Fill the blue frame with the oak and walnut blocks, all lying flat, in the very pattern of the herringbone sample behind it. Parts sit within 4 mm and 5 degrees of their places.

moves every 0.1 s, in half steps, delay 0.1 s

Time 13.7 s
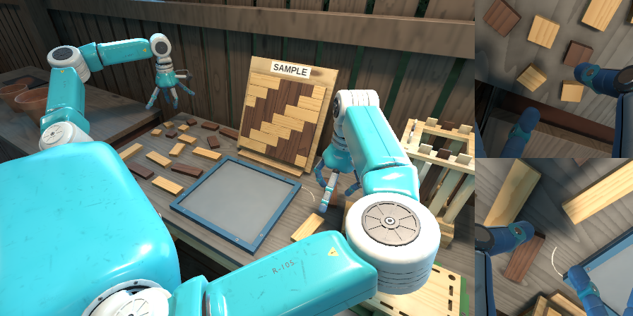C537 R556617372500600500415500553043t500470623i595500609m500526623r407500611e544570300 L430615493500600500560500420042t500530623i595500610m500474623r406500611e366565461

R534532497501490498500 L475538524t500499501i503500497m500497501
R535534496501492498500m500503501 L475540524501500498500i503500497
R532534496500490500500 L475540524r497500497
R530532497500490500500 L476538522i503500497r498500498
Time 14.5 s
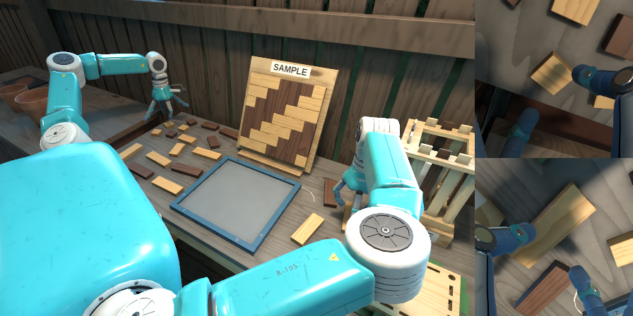C537 R570631371500600500408500539043t500472623i596500608m500528623r404500608e545579301 L421632503500600500559500419043t500528623i594500610m500472623r407500612e362569461

R501500498500498500500 Lr498500498
Lr498500498
Lr498500498
hold
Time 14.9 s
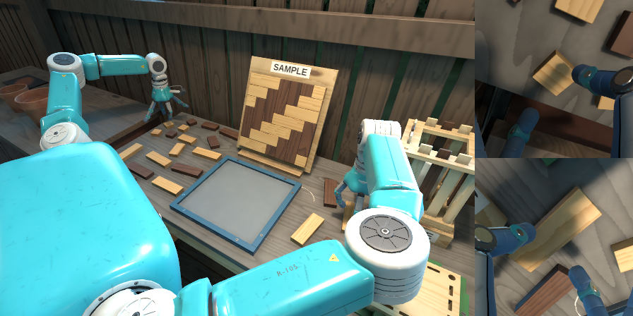C537 R570632371500600500407500538043t500472623i596500608m500528623r404500608e546580302 L420633503500600500559500419043t500528623i594500610m500472623r409500613e362569461

hold
R498496499 L498496499
R498494499 L498494499
hold
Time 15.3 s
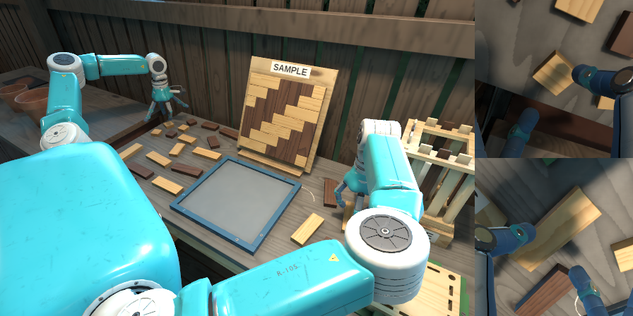C537 R570632371500600500407500538043t500472623i596500608m500528623r404500608e546580302 L420633503500600500559500419043t500528623i594500610m500472623r410500614e362569461

hold
hold
L498528496
L496556495498498499500t500499500i502500498m500501500r494500495
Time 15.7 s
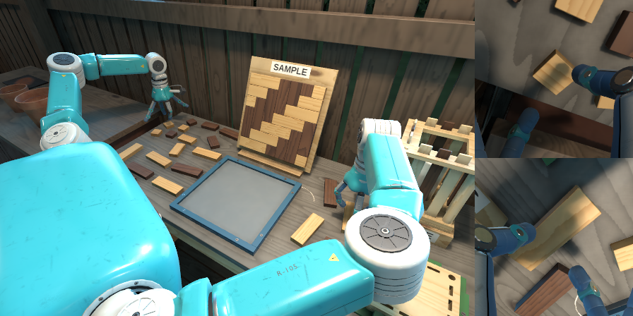C537 R570632371500600500408500538043t500472623i596500608m500528623r404500608e546579302 L420633503501600500559500419043t500528623i594500610m500472623r410500614e362569461

L495550496t500496499i501500499m500505499r495500496
L498528499t500497500i502500498m500502500r494500495
L498510499t500497499i501500499m500505499r498500498
Lt500500501i503500497m500500501r498500498
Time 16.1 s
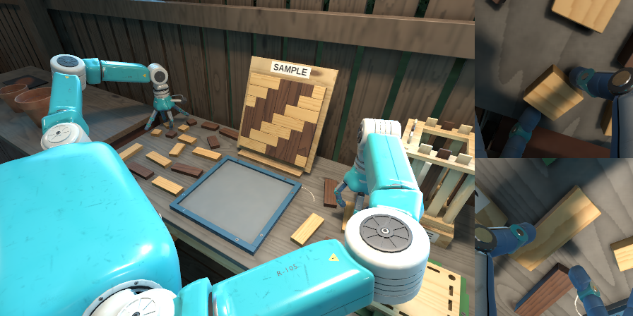C537 R570632371500600500408500538043t500472623i596500608m500528623r404500608e546579302 L420643503501600499560499420037t500525623i594500611m500475623r405500610e362571462

L498498499m500499500
Lt500497500i503500497m500503500
Lt500494500m500505500
hold
Lt500499499m500501499
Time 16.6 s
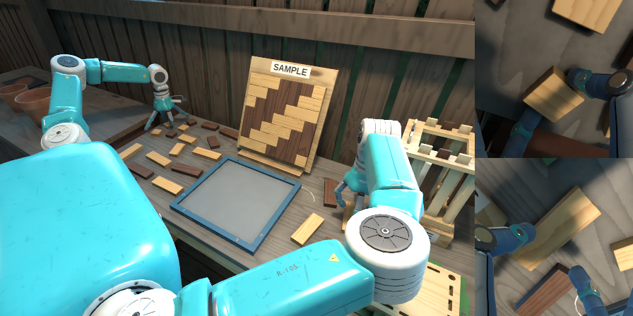C537 R570632371500600500408500538043t500472623i596500608m500528623r404500608e546579302 L420643503501600500560499420033t500523623i593500611m500476623r404500609e362571462

L498494499t500497498i502500499m500505498r503500502
L498478499i500500499r505500504
L500462497500498500500t500495499i499500500m500506498r505500504
L512454484502484501500i497500502
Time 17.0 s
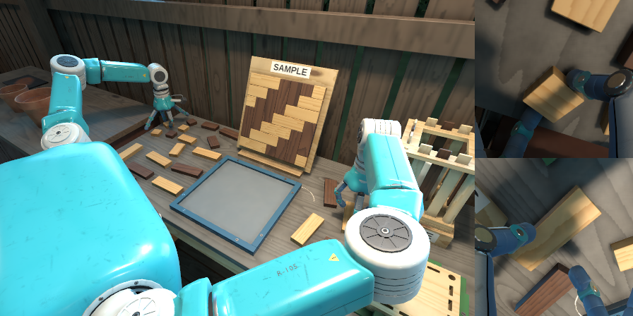C537 R570632371500600500408500538043t500472623i596500608m500528623r404500608e546579302 L420641503501600499560499420032t500523623i593500611m500477623r406500610e362571462

L526454467502470501500i497500502r503500503
L544462446500466500500e513482499
L560472427500466500500e523480502
L568484419500464500500i499500501r500500499e535482506
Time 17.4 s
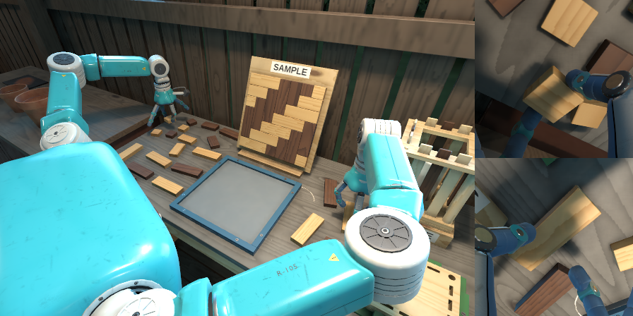C537 R570632371500600500408500538043t500472623i596500608m500528623r404500608e546579302 L426633496500600500573500432032t500522624i590500613m500477623r409500613e362569461

L570494420500464500500
R498496499 L572498421500464500500
L570498420498464499500i498500501
L572496421498462499500
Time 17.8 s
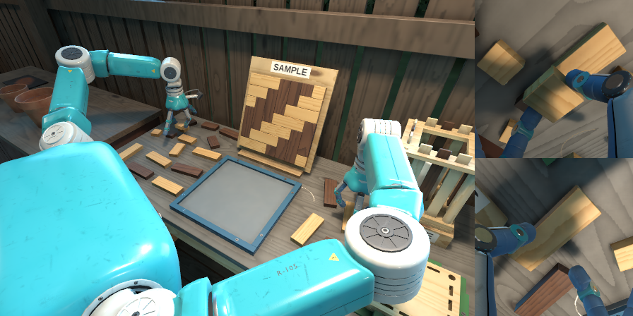C537 R570632371500600500408500538043t500472623i596500608m500528623r404500608e546579302 L442631478500600500589500454032t500522624i590500614m500477623r412500615e372565463

L573496422500462500500e573478501
L573498422500464500500e580474496
L573496422500464500500e583478491
L575496423500464500500e587482486
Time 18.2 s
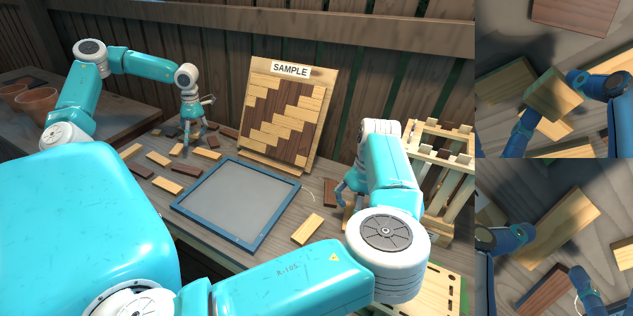C537 R570631371500600500408500538043t500472623i596500608m500528623r404500608e546579302 L460631459500600500599500483032t500522624i588500614m500477623r413500616e392559462

L577496425500464500500e587484482
L577496425498464499500e589486476
L575496426500464497500e588488470
L577498427500464500500e589490463
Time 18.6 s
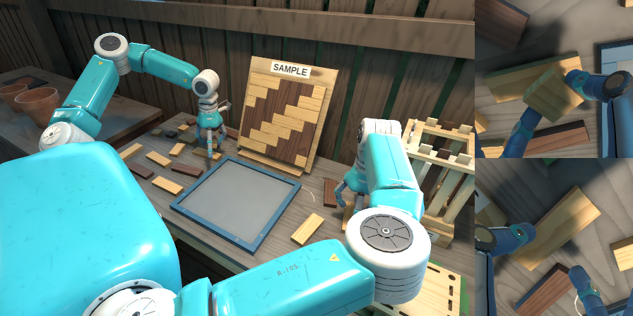C537 R570631371500600500408500538043t500472623i596500608m500528623r404500608e546579302 L477631443500600500599500510032t500522624i588500614m500477623r413500616e412556457

L578498426500464500500
L578498426500462500500
L579496429501464498500
L579496429501464498500
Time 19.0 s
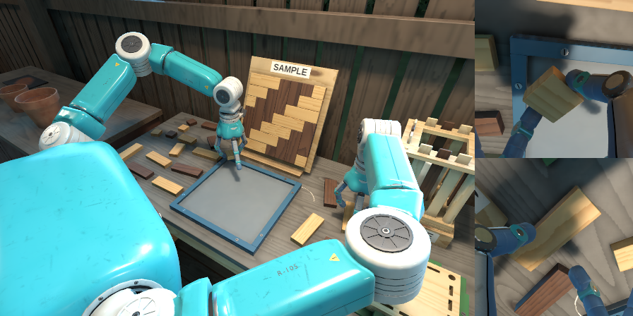C537 R570632371500600500408500538043t500472623i596500608m500528623r404500608e546579302 L495631426499600500593501537031t500522624i588500614m500477623r413500616e431555446

L580496427498464499500
L580496430498464499500
L581498432501464498500
L578504433501466498500
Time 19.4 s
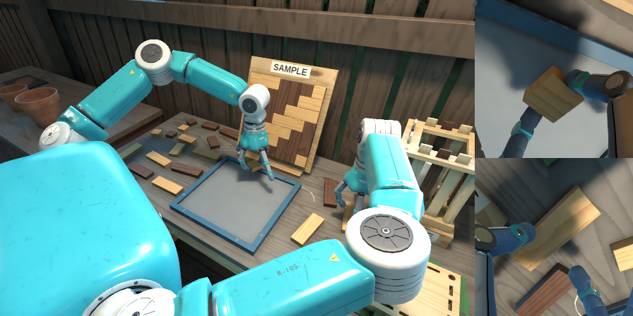C537 R570632371500600500408500538043t500472623i596500608m500528623r404500608e546579302 L511631413500600499581501558031t500522624i588500614m500477623r413500616e444558435

L572508438501466498500
L557508452500464500500
L539508466500466500500
L520504482500480497500
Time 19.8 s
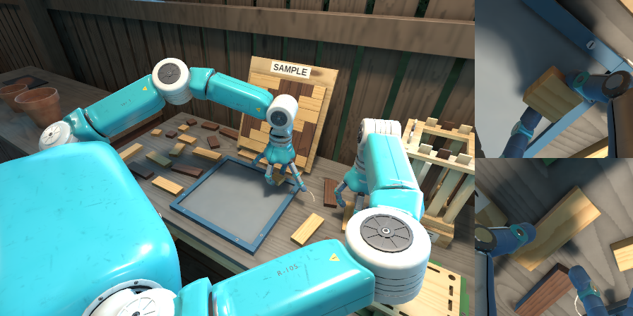C537 R570632371500600500408500538043t500472623i596500608m500528623r404500608e546579302 L526633400500600500562500578031t500522624i588500614m500477623r413500616e457566418

hold
hold
hold
L503512502
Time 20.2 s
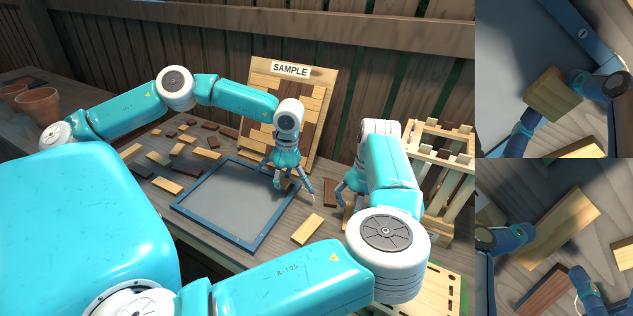C537 R570631371500600500408500538043t500472623i596500608m500528623r404500608e546579302 L529634397501600499555500583031t500522624i588500614m500477623r413500616e459567415

L505528506
L506528502
L504516498
L502508497
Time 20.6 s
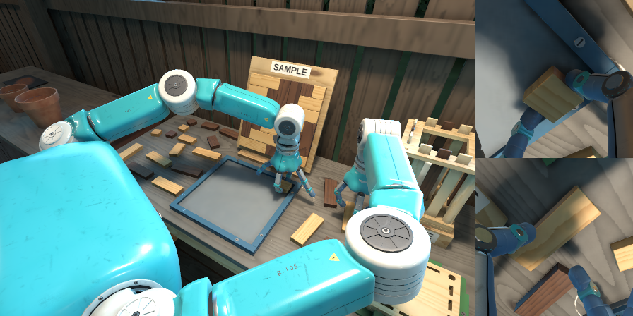C537 R570632371500600500408500538043t500472623i596500608m500528623r404500608e546579302 L530638398501600499555500583031t500522624i588500614m500477623r413500616e460571415

L501506498502500501500t500497499m500504499r497500497
Lt500499500m500501500r499500499
Lt500501500m500499500r499500500
Lt500502500m500498500
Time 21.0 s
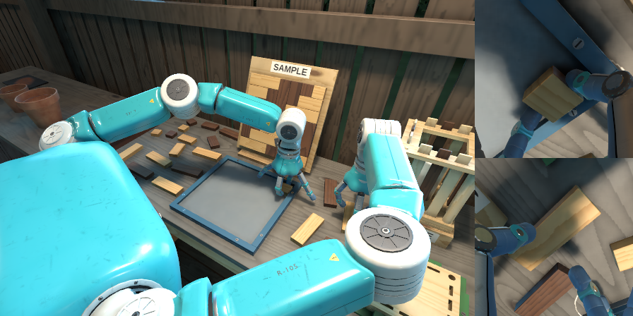C537 R570632371500600500408500538043t500472623i596500608m500528623r404500608e546579302 L531640398500600500555500583032t500522624i588500614m500477623r413500616e461572414

Lt500504500m500497500
Lt500505500m500496500
Li504500497r495500497
Lt500502499i506500496r494500495
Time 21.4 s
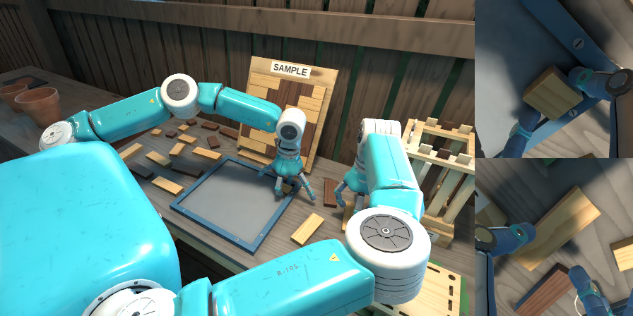C537 R570632371500600500408500538043t500472623i596500608m500528623r404500608e546579302 L531640398500600500555500583040t500527624i588500614m500473624r412500615e461572414

Li507500495r494500495
Li505500496
L497496500501500498500i503500498
L496492499506500495500
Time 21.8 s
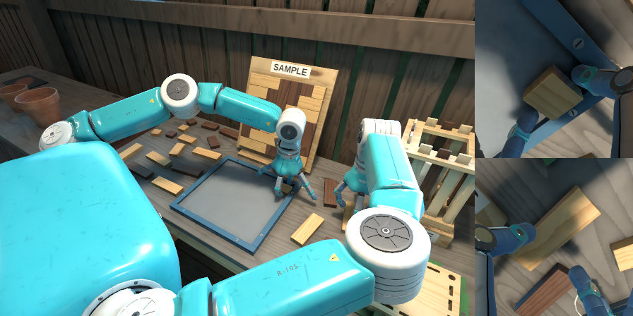C537 R570632371500600500408500538043t500472623i596500608m500528623r404500608e546579302 L531640398500600500555500583043t500528623i594500610m500472624r408500613e461572414

L497490498511500491500i501500499r497500497
L500490500513500492500
L503492507512500494500r497500497
L508494513506500495500r494500495
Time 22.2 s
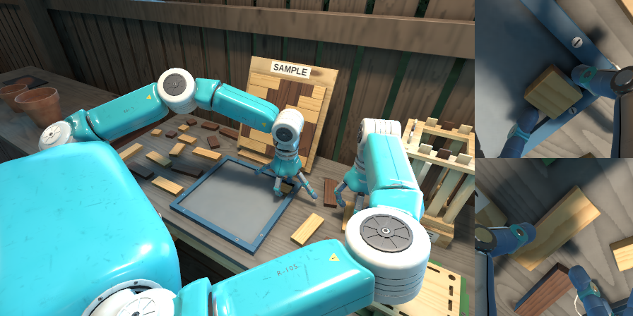C537 R570631370500600500408500538043t500472623i596500608m500528623r404500608e546579302 L531639398505600507555492583043t500528623i595500609m500472624r408500612e460569414

L513496519
L513498517
L507498510r498500498
hold
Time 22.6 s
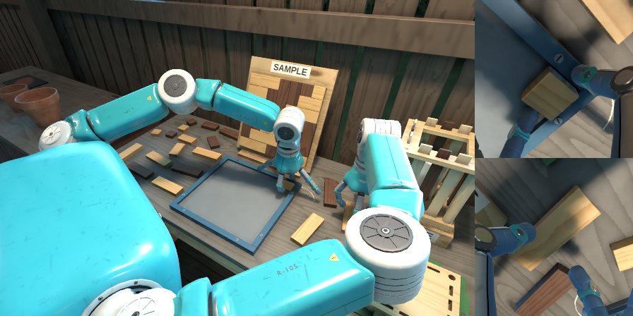C537 R570632371500600500408500538043t500472623i596500608m500528623r404500608e546579302 L533639402507599510555488583043t500528623i596500608m500471624r404500609e460570413

hold
Lm500501499r499500499
Lr498500498
L498494499
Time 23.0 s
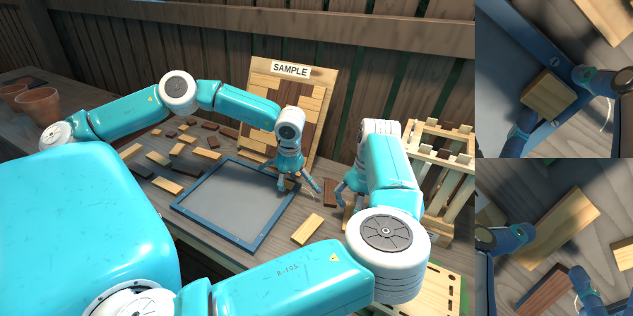C537 R570632371500600500408500538043t500472623i596500608m500528623r404500608e546579302 L534639402507599510555488583044t500528623i596500608m500471624r405500610e461570413

L498484496498500503500m500502499
L494470495494500505500
L486456502495494504500m500501500
L477442515497490500500m500500501e483456513
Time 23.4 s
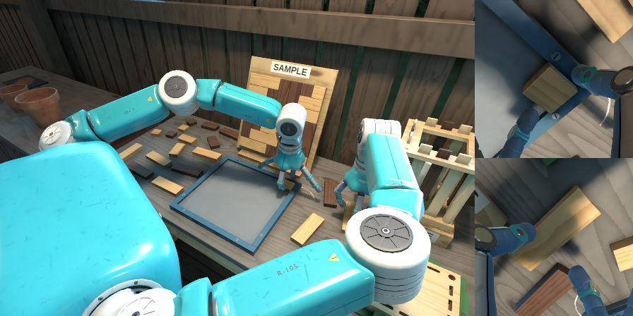C537 R570632371500600500408500538043t500472623i596500608m500528623r404500608e546579302 L533636402505600507555491583042t500528623i596500608m500472622r405500610e461570413

L463430527499486502500
L448428541499484502500
L431452554500482500500
L422482564500480500500
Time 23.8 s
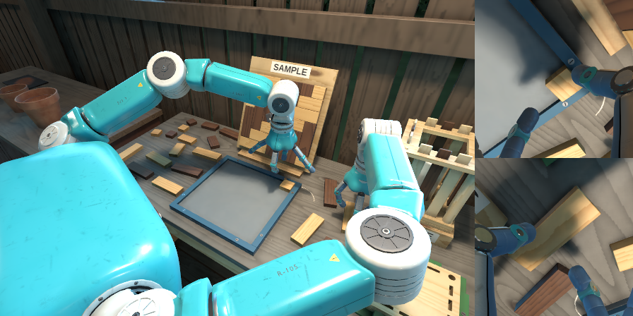C537 R570632370500600500408500538043t500472623i596500608m500528623r404500608e546579302 L526622408503600506547493588042t500528623i596500608m500472623r405500610e453558419

L417496571499480502500
L417498571497480500500
L417496571497478500500
L417496571499478502500
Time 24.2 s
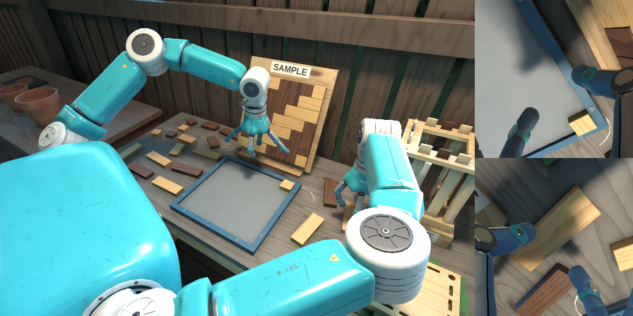C537 R570632371500600500408500538043t500472623i596500608m500528623r404500608e546579302 L508620423503600506533494594042t500528623i596500608m500472623r405500610e438549434

L420498570499478502500
L421498571499478502500
L422496574499476502500e425492535
L423496575500476500500e425494532
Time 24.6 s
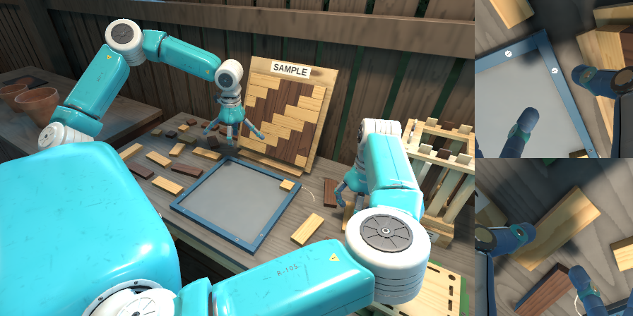C537 R570632371500600500408500538043t500472623i596500608m500528623r404500608e546579302 L491620439501600505516495599042t500528623i596500608m500472623r405500610e421546445

L425498577500476500500e426502531
L425498579497476500500e429510530
R498498499 L430498580497476500500e428526535
L432496581500474500500e431528531
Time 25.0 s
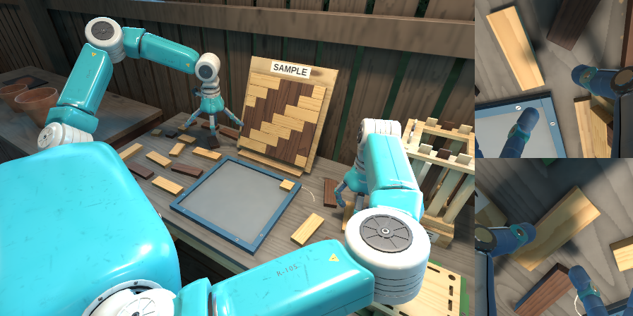C537 R570632371500600500408500538043t500472623i596500608m500528623r404500608e546579302 L474620456500600504498496600042t500528623i596500608m500472623r405500610e404546452

L432496584500474500500e438526524
L436496585497474500500e444532523
L440498590497474500500
L445500593500474500500
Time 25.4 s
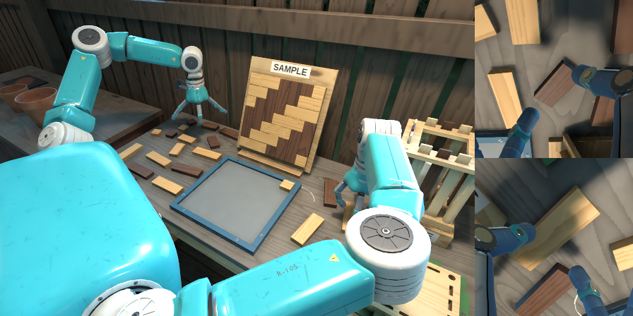C537 R570631370500600500408500538043t500472623i596500608m500528623r404500608e546579301 L459620475500600502478498597042t500528623i596500608m500472623r405500610e389552459

L449506591500474500500
L457518587498474499500
L467540580498472499500
L478556565498472499500e512538518
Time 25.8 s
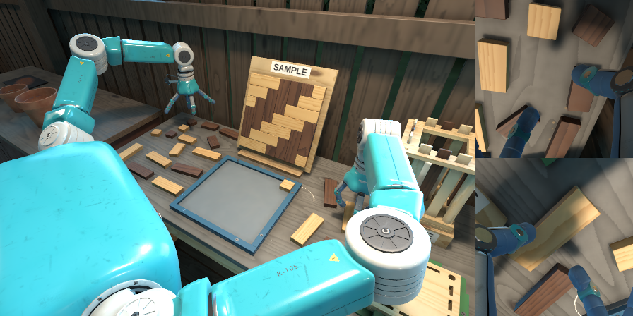C537 R570632370500600500408500538043t500472623i596500608m500528623r404500608e546579302 L448623496500600501459499591042t500528623i596500608m500472623r405500610e384558462

L487552549500472500500
L490540535500474500500
L497518515501484498500
L498504503
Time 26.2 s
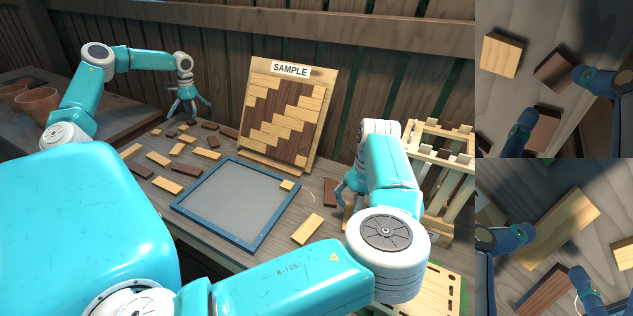C537 R570632371500600500408500538043t500472623i596500608m500528623r404500608e546579301 L444634507500600500440500580042t500528623i596500608m500472623r405500610e387565465

hold
hold
L501518496500502500500
L502538494m500501500r498500498
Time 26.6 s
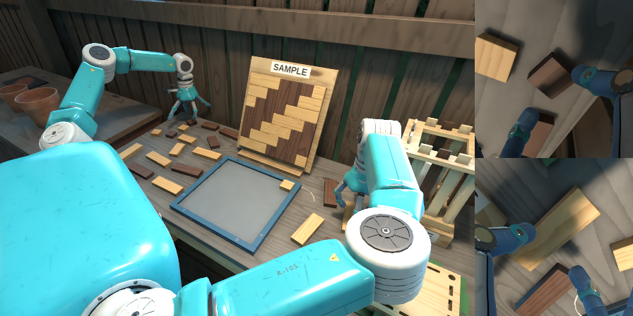C537 R570632370500600500408500538043t500472623i596500608m500528623r404500608e546579301 L444635508500600500439500579042t500528623i596500608m500472623r405500610e387565465

L501536496t500497499i499500501m500505498r500500499
L498524499t500498500i501500500m500502500r498500498
L498510499t500497500i499500501m500504499r499500499
Lt500498500i497500503m500503500r499500499
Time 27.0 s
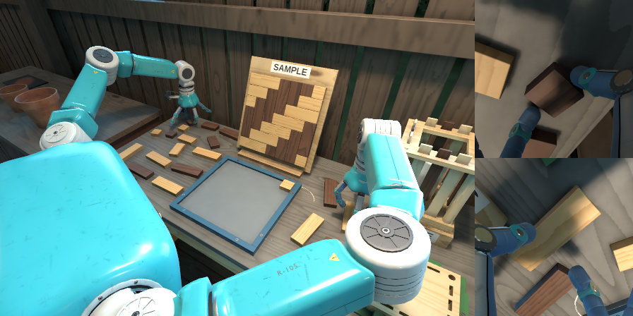C537 R570632371500600500408500538043t500472623i596500608m500528623r404500608e546579302 L444643507500600500439500579038t500526623i596500608m500475622r407500611e388568466

Lt500500501i500500501m500499500r498500498
Lt500497500i501500499m500503500r497500497
Lt500496500m500504500
Lt500495500m500504501
